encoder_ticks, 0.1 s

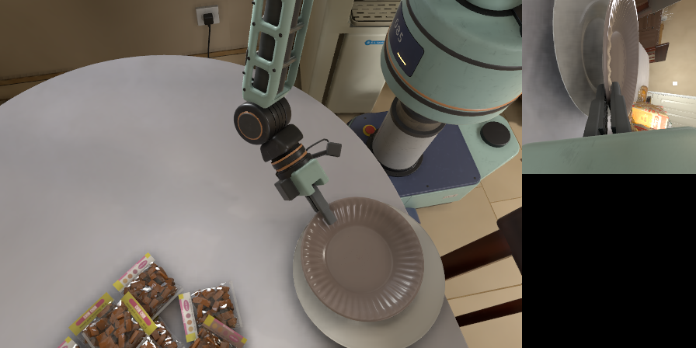R joints -8 66 20 99 62 52 -64, 425 394 65, -42 79 -45, -22 40 89, 4. Torso joints 149. Camera 613 598 785, -10 -41 -90, -98 19 2
1956,2795,2273,3169,2749,2638,1318,4,149

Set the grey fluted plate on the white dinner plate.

1921,2806,2271,3163,2744,2608,1324,0,149
